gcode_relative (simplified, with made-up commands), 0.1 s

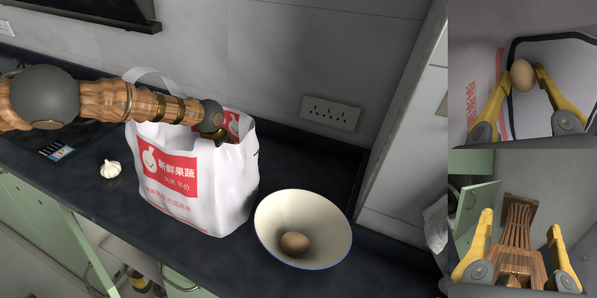R 428 46 177, 0 0 -100, 0 -100 0, 100. L 498 620 23, 24 13 -96, 31 -95 -5, 41. Camera 743 150 560, -39 67 -63, 87 50 0

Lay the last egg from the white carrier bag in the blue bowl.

T2 G91 G1 X-4.1 Y-1.6 Z10.0 A0.3 B0.5 C0.5 S38.0
